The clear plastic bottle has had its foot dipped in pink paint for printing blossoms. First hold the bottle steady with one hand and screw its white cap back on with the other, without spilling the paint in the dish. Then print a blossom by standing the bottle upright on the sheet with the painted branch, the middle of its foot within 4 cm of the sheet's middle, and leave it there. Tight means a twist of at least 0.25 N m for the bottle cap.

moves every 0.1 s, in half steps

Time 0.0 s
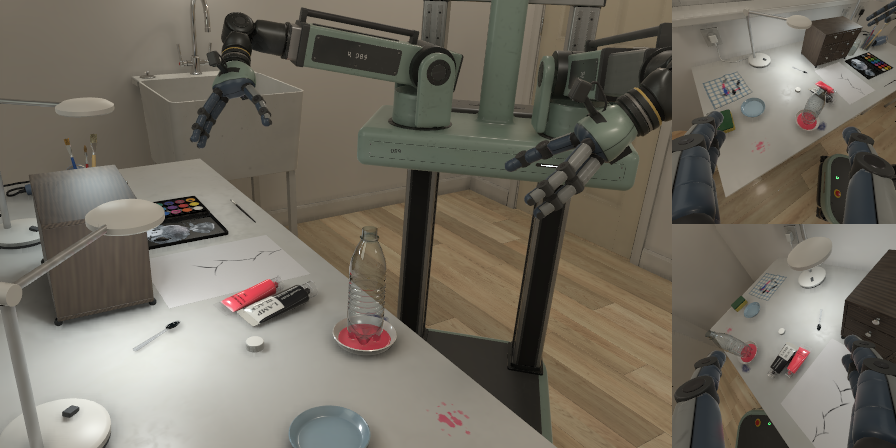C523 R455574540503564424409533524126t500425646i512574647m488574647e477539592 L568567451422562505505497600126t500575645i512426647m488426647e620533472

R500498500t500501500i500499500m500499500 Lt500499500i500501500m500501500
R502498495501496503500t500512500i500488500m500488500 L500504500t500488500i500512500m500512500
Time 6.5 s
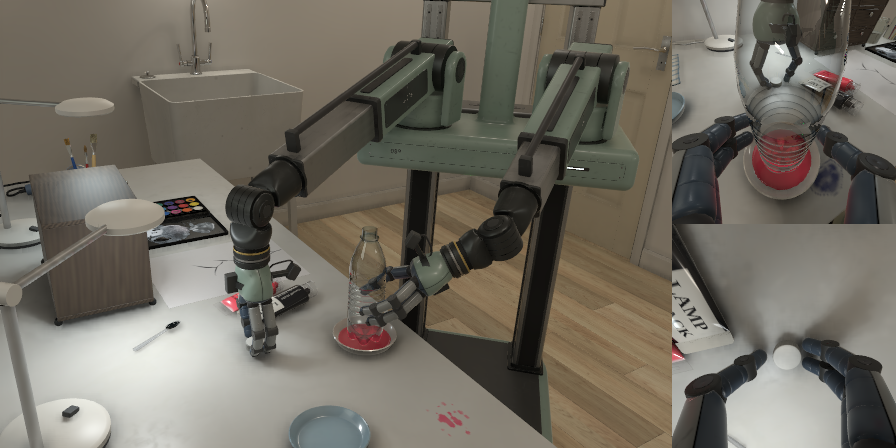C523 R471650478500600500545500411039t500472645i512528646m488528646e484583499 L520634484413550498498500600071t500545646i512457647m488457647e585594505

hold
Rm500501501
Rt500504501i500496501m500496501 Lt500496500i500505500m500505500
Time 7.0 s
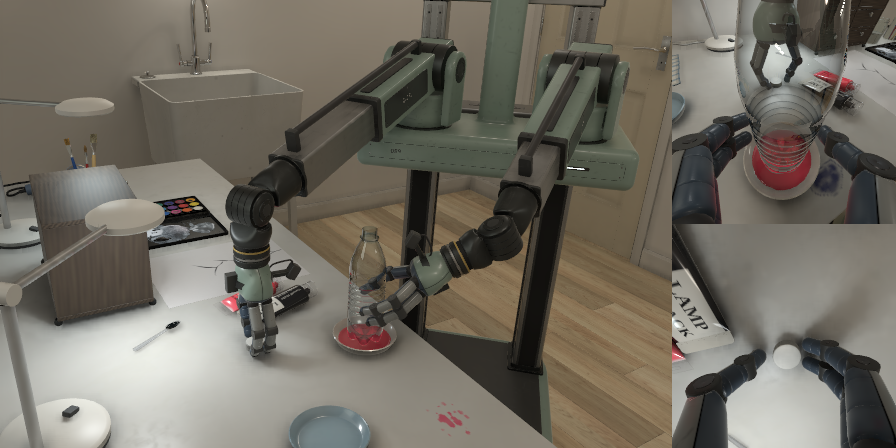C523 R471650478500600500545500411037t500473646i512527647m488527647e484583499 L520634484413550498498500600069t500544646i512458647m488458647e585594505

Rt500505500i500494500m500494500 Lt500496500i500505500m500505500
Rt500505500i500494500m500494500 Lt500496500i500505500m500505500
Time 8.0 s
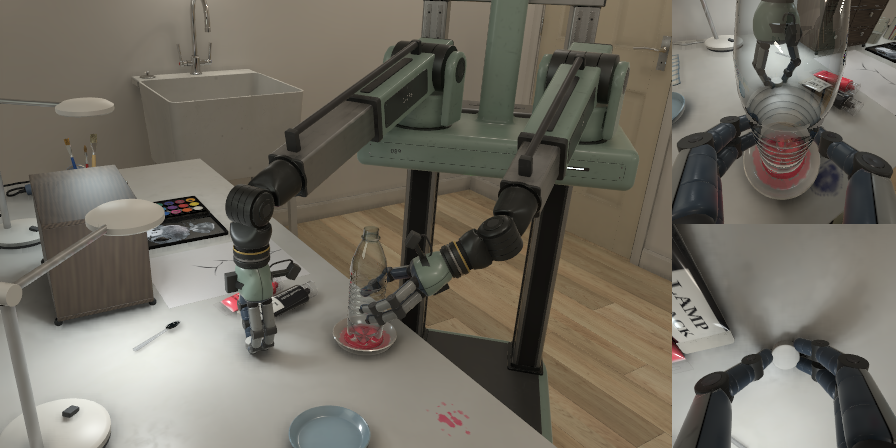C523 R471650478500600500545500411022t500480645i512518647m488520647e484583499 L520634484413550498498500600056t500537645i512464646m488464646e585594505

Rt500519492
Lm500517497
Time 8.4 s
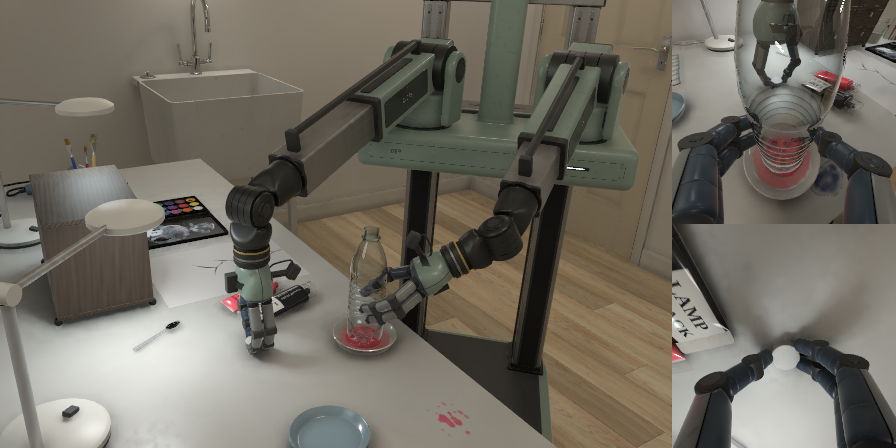C523 R471650478500600500545500411021t500480645i512518646m488519646e484583499 L520634484413550498498500600055t500537645i512465646m488465646e585594505

hold
hold
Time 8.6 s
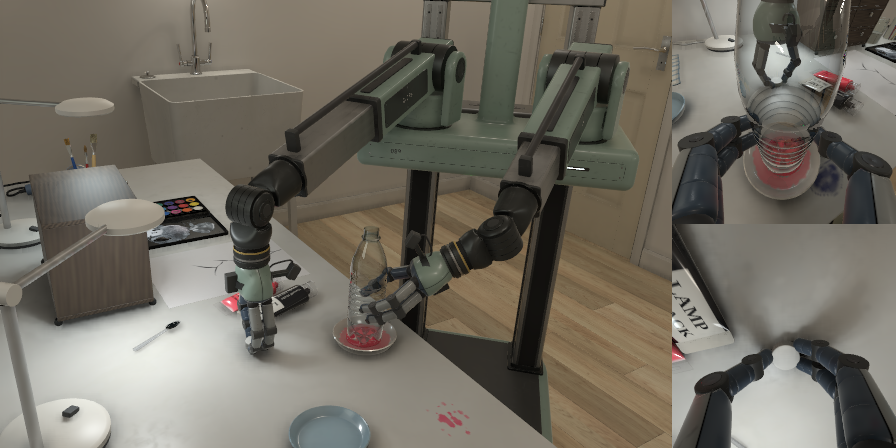C523 R471650478500600500545500411021t500480645i512518646m488519646e484583499 L520634484413550498498500600055t500537645i512465646m488465646e585594505

hold
hold
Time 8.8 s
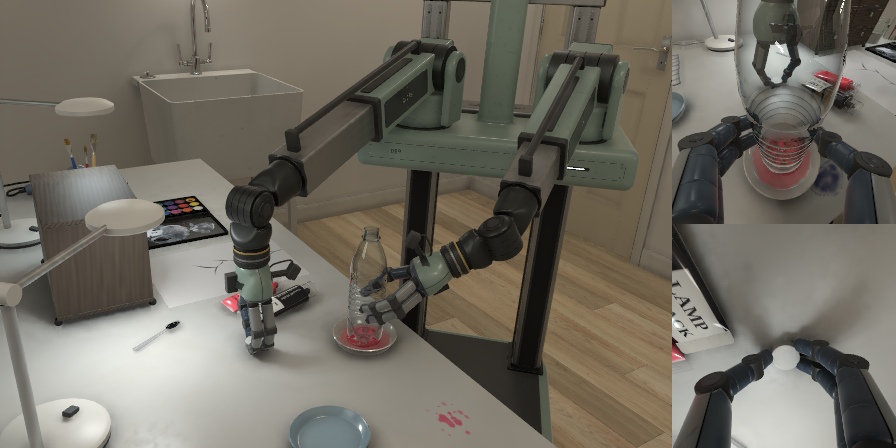C523 R471650478500600500545500411021t500480645i512518646m488519646e484583499 L520634484413550498498500600055t500537645i512465646m488465646e585594505

R502480501t500522490i500483493m500481493
R502458501502498501500t500526488i500480492m500478492
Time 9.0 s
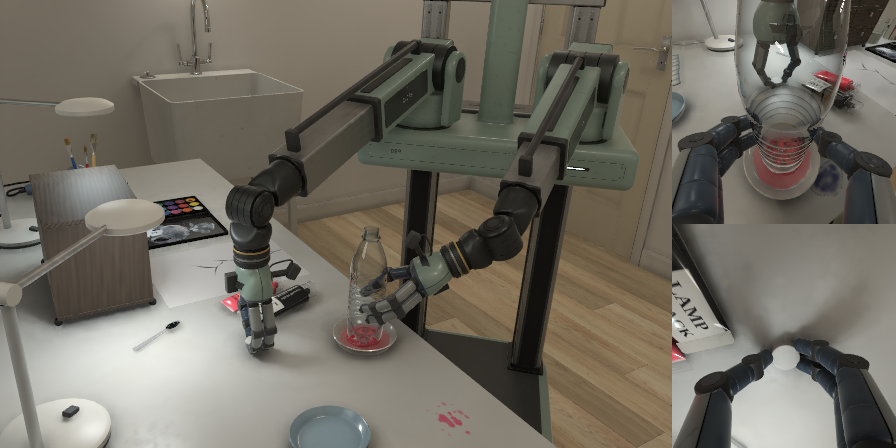C523 R471650478500600500545500411021t500480645i512518646m488519646e484583499 L520634484413550498498500600055t500537645i512465646m488465646e585594505

R500440500500486500500m500478491
R500434500500474500500t500527487i500480492
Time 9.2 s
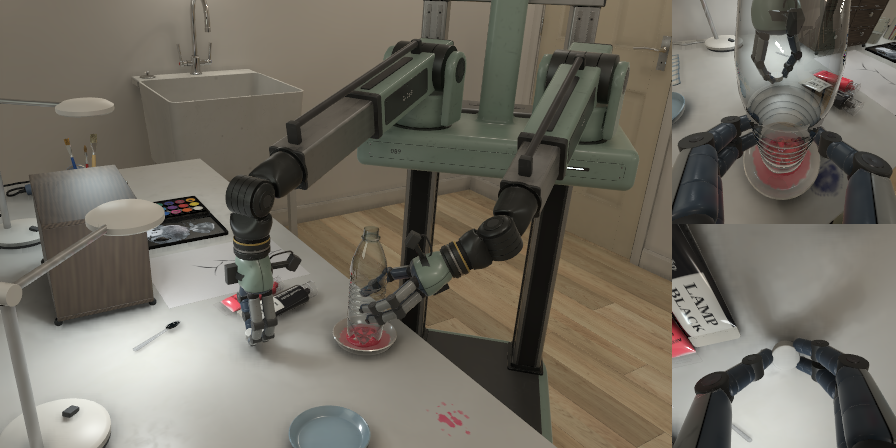C523 R471645478500600500547500412021t500481645i512518646m488519646e484579499 L520634484413550498498500600055t500537645i512465646m488465646e585594505

R500432500500464500500
R500426500500458500500
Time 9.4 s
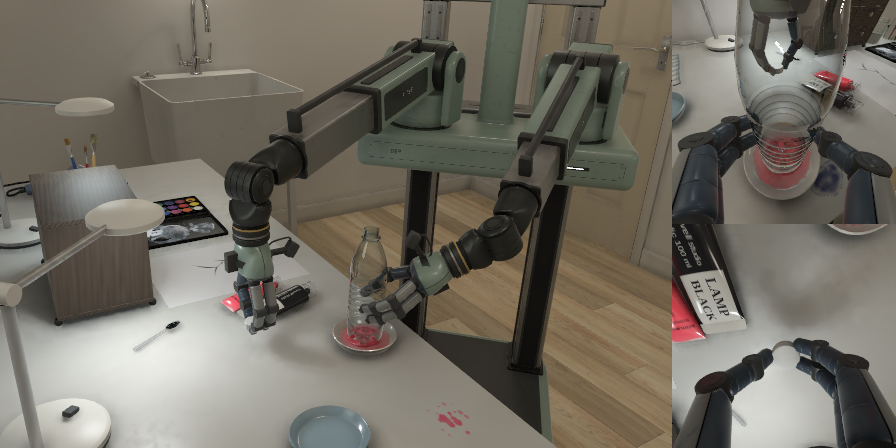C523 R471639478500600500556500417021t500481645i512518646m488519646e484574499 L520634484413550498498500600055t500537645i512465646m488465646e585594505

R501424498500456500500
R502422501500456500500
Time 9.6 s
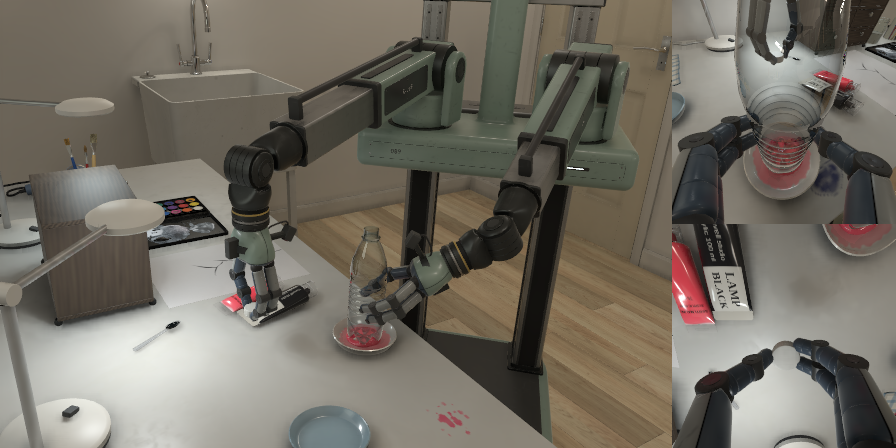C523 R471632478500600500567500426021t500481645i512518646m488519646e484568499 L520634484413550498498500600055t500537645i512465646m488465646e585594505

R502424501500456500500
R502424501500456500500
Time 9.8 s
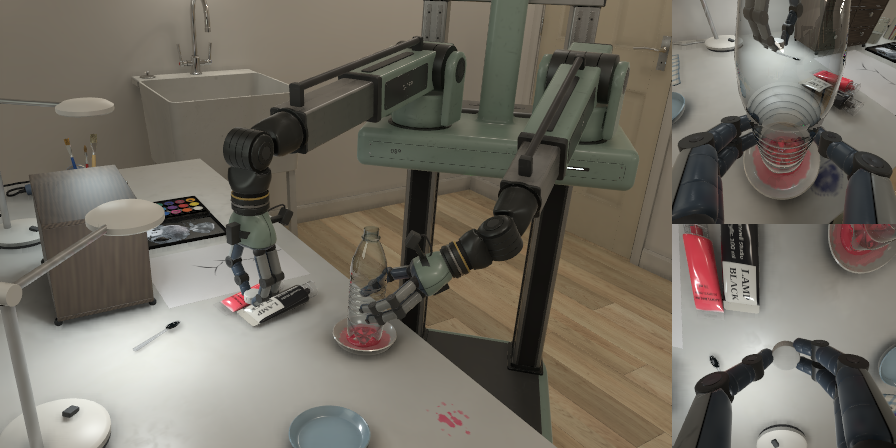C523 R471625478500600500577500436021t500481645i512518646m488519646e484562500 L520634484413550498498500600055t500537645i512465646m488465646e585594505

R503424499500456500500
R504424500500456500500
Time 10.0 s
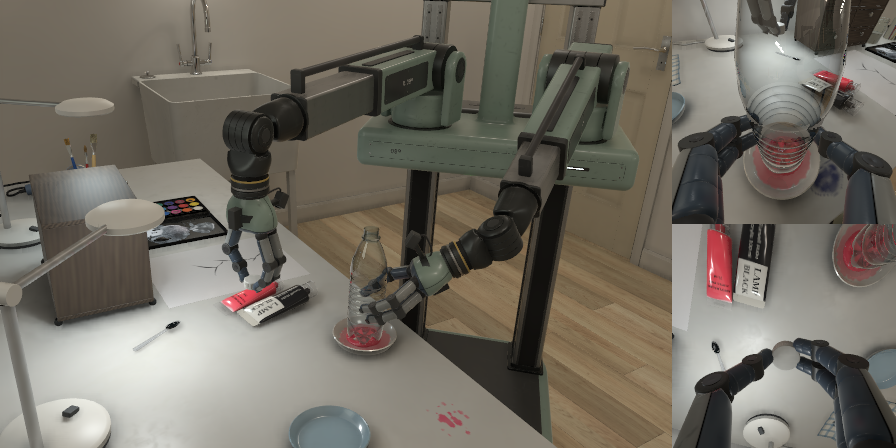C523 R471619478500600500585500447021t500481645i512518646m488519646e484557500 L520634484413550498498500600055t500537645i512465646m488465646e585594505

R509424500502454501500
R514424502502454501500
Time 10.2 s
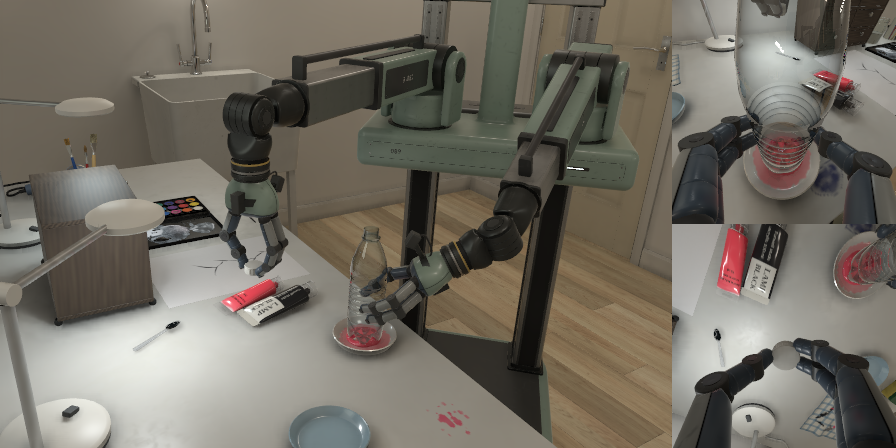C523 R471612478500600500591500459021t500481645i512518646m488519646e485551500 L520634484413550498498500600055t500537645i512465646m488465646e585594505

R521426503500456500500
R529430504500456500500
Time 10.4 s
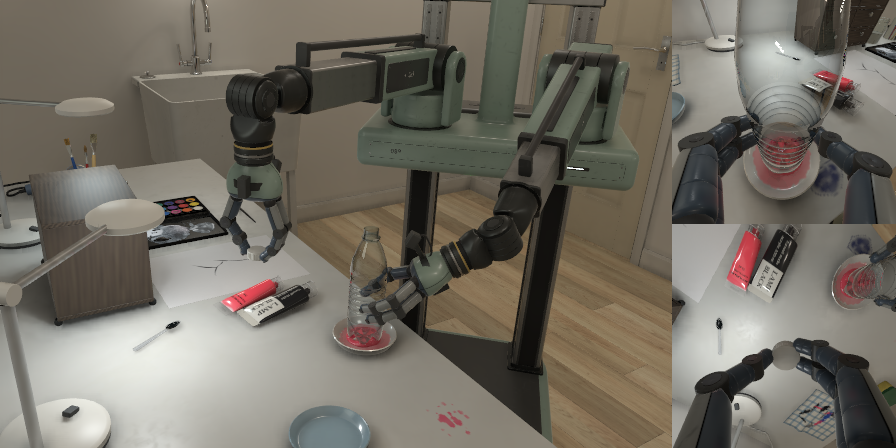C523 R473606479500600500596500472021t500481645i512518646m488519646e486546500 L520634484413550498498500600055t500537645i512465646m488465646e585594505

R537436505500456500500
R546440505500456500500
